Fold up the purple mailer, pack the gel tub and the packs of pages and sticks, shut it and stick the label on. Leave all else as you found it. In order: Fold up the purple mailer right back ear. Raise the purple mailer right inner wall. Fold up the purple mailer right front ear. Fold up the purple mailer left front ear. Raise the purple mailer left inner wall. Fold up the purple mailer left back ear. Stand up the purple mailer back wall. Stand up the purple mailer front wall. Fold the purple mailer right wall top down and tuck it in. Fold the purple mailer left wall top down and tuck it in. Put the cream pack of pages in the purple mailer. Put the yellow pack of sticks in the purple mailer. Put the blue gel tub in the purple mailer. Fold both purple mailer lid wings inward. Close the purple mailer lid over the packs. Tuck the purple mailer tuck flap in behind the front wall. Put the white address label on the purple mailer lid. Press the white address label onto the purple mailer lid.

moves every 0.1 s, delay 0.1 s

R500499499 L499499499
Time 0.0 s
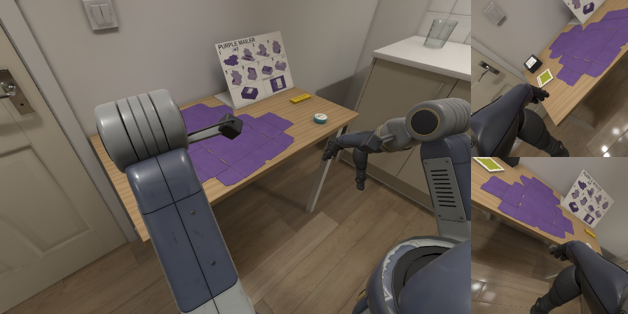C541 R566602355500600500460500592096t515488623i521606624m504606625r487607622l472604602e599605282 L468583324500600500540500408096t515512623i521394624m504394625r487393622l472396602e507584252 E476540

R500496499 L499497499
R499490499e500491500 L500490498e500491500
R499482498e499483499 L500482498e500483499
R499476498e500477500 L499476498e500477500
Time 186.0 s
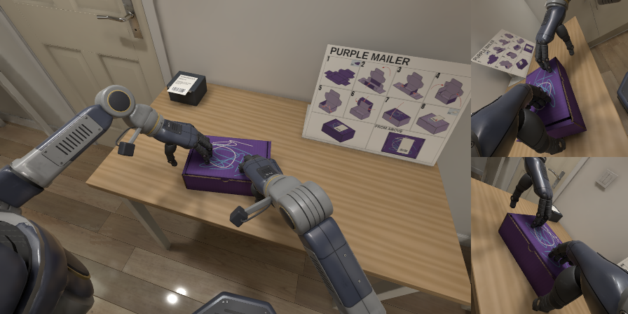C552 R508631328492597523465476591084t515497625i521596626m504596625r487597622l472597606e561633242 L467629347507600501400507493075t515499624i521408626m504408625r488407621l472406607e390591289 E512552

hold
L501501499500500501500
hold
hold
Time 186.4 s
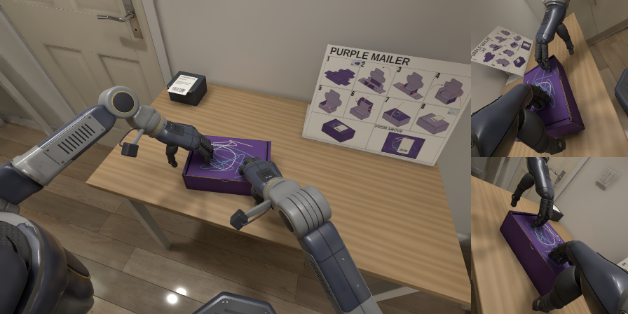C552 R508633327492597523465475590084t515497625i521596626m504597625r487597622l472597606e560634240 L467630347504600501400504493076t515499624i521408625m504408625r488407621l472406607e389589290 E512552

R500498499 L500498499
R500496499 L500496499
R501493499 L501493499
R501491499 L501491498
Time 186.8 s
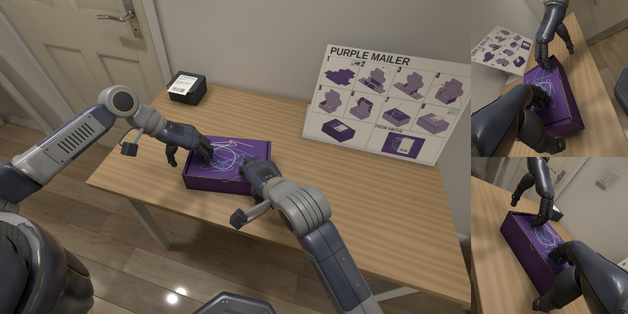C552 R508632327492597523465476591084t515497625i521596626m504596625r487597622l472597606e560633241 L467629346503600500400503493076t515499624i521408625m504408625r488407621l472406607e389589290 E512552

R500487497 L501486497
R500484496e508496517 L500484497
R500489497 L500489497
R501496499
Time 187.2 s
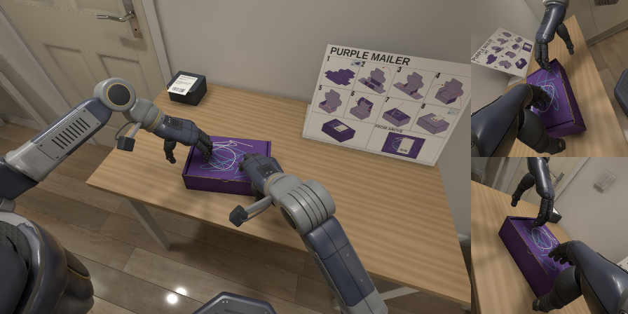C552 R508627327492597523465476591084t515497625i521596626m504596625r487597622l472597606e562632246 L467624346503600501400503493076t515499624i521408625m504408625r488407621l472406607e389587291 E512552

L501499499
hold
hold
hold
R499509500
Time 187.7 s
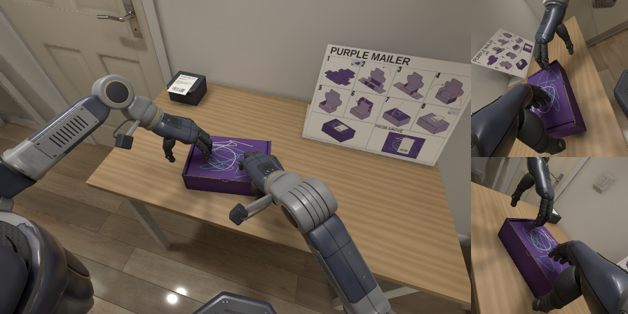C552 R508626327492597523465476591084t515497625i521596626m504596625r487597622l472597606e563632247 L467623346503600500400503493076t515499624i521408625m504408625r488407621l472406607e389586291 E512552

R498518500
R498517500
R499510499
R501507499
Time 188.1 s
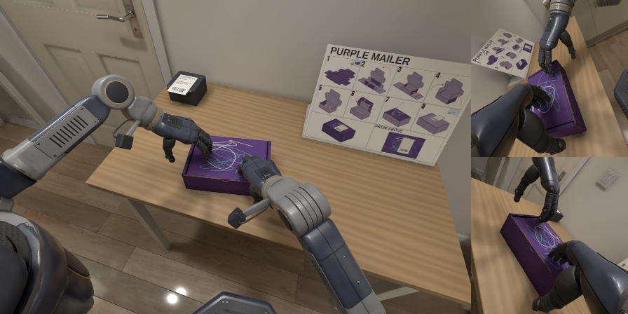C552 R507632327492597523465476591084t515497625i521596626m504596625r487597622l472597606e561633241 L467623346503600500400503493076t515499624i521408625m504408625r488407621l472406607e389586291 E512552

R501505499
R501506499
R501507500
R501507500498500500500
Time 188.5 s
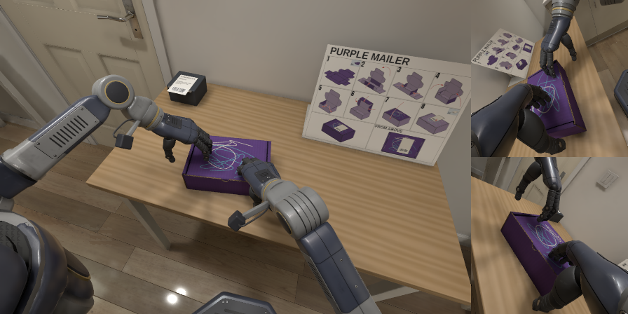C552 R507633327492597525465474590084t515497625i521596626m504597624r487597622l472597606e560634239 L467623346503600501400503493076t515499624i521408625m504408625r488407621l472406607e389586291 E512552

hold
Rm500499502
R500506499
R500505499 L502499502
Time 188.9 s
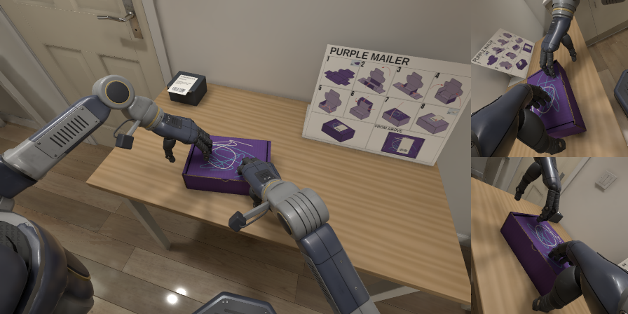C552 R507633328491596525465473590084t515497625i521596626m504597625r487597622l472597606e559634239 L467623346503600501400503493076t515499624i521408625m504408625r488407621l472406607e389587291 E512552

R500498499m500499502 L511500511500501500500
R498490500498501500500 L522501521500503500500
R491486504501503501500 L531501530500504501500e525491537
R484487506505505502500m500500499 L536500535500504501500e532487542
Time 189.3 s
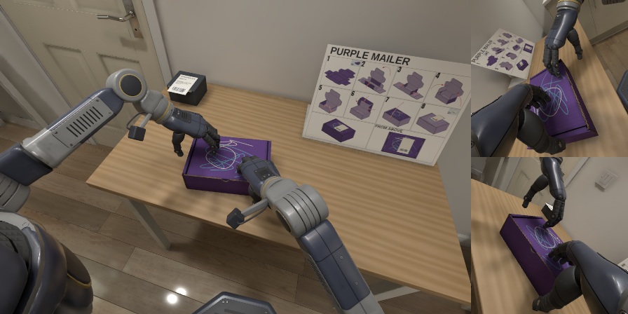C552 R505630328491596525468474591084t515497625i521596626m504596626r487597622l472597606e561633244 L475624354503600500400503497076t515499624i521408625m504408625r488407621l472406607e396585301 E512552

R477490508507506502500 L537501535500504501500
R474492509508506502500 L536502534501505501500
R476495511508506503500 L533504532501505501500
R479498512507506503500 L530507528501505501500
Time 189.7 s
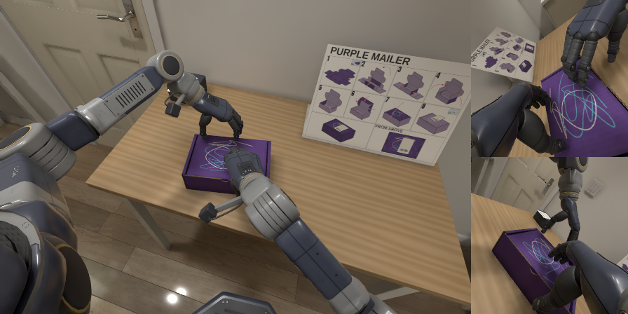C552 R495627333491593536477463590084t515497625i521596626m504596625r487597622l472597606e560631253 L491625369501600499400501504076t515499624i521408625m504408625r488407621l472406607e414581317 E512552

R484500512505504502500 L520513518501504501500e529497515
R489501512503502501500 L510518507
R493502512 L503518501
R495503510 L501516498
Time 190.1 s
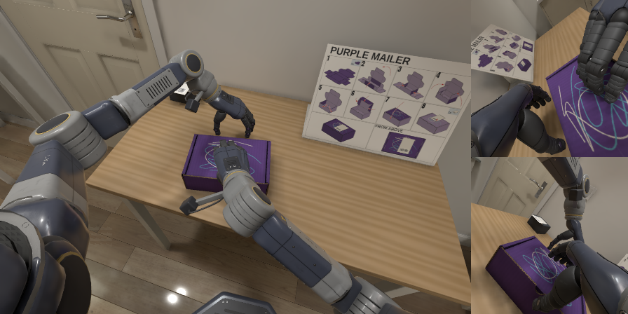C552 R489627339492591541481458589084t515497625i521596626m504596625r487597622l472597606e558629259 L497632375500600499400500508076t515499624i521408625m504408625r488407621l472406607e422582321 E512552

R498502505 L500510498
R500500501
Li500500501
hold
hold
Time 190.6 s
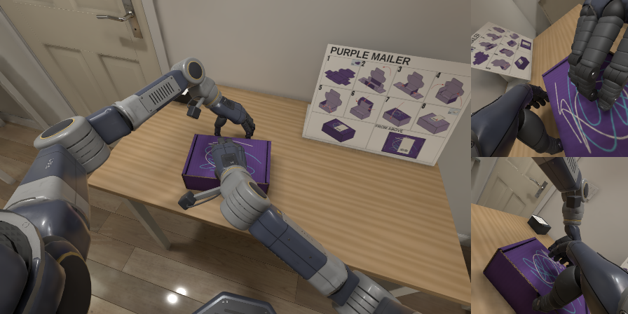C552 R488628341491591541481458589084t515497625i521596626m504596625r487597622l472597606e558628260 L497634374500600500400500508076t515499624i521407625m504408625r488407621l472406607e422583320 E512552

R501499501
R501499504
R501499505
R501499504
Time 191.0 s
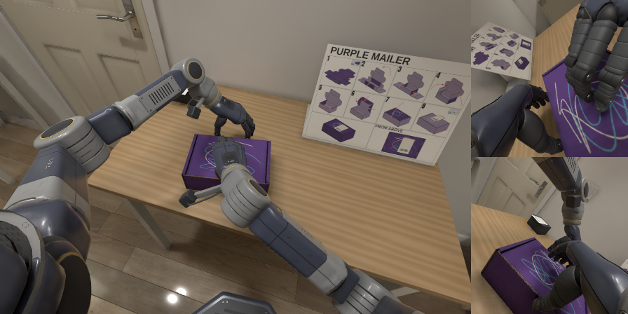C552 R489628343491591541481458589085t515496624i521596626m504596625r487597622l472597606e558628261 L497634374500600500400500508076t515499624i521407626m504408625r488407621l472406607e422583320 E512552

R501498503
R501498502 Li500501499
R501498500t499503500
R501497499t499504500
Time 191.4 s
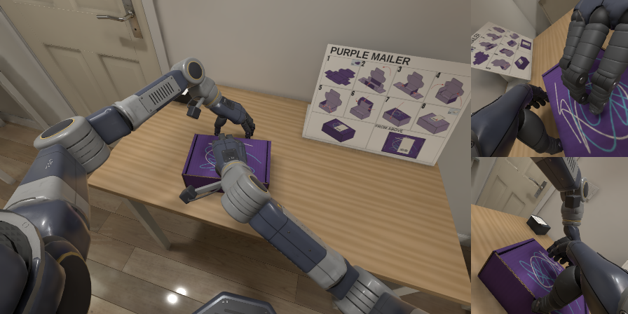C552 R489627344491591541481458589087t516495624i521596626m504596625r487597622l472597606e558627262 L497634375500600500400500508075t515498624i521408625m504408625r488407621l472406607e422583320 E512552

R501496500 Li501500500
R501496500t499504501
R500496499t499504501
R500496499t499504501 Li501499501
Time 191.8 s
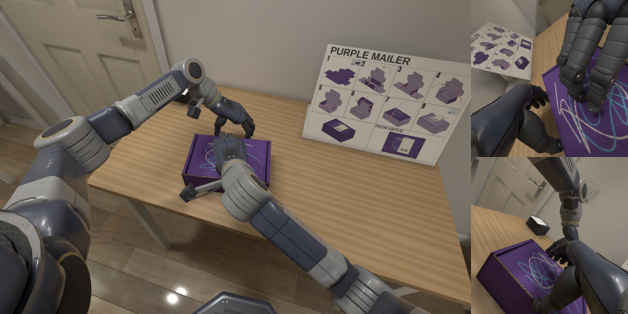C552 R489626344492591541481458589084t515497624i521596626m504596625r487597622l472597606e558627263 L497634375500600500400500508075t515498624i521408625m504408625r488407621l472406607e422583320 E512552

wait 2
Rt500500499
Rt500499500 Li500501500
hold
Rt500498500
R500500498499500500500
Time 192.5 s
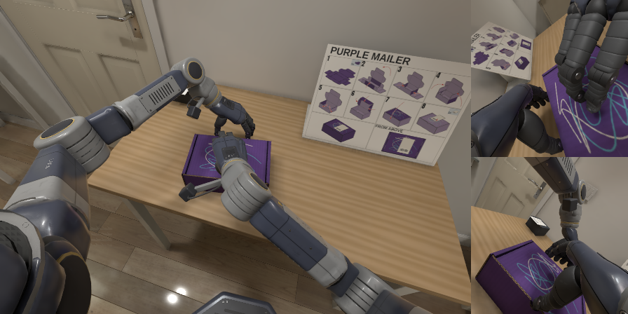C552 R489625344491591541481458589083t515499625i521596626m504596625r487597622l472597606e558627263 L497634374500600500400500508076t515498624i521408626m504408625r488407621l472406607e422583320 E512552

R500502496494500498500
R499505495488500497500e498489519
R499509497485500497500 Li500501499
R499512500485500496500
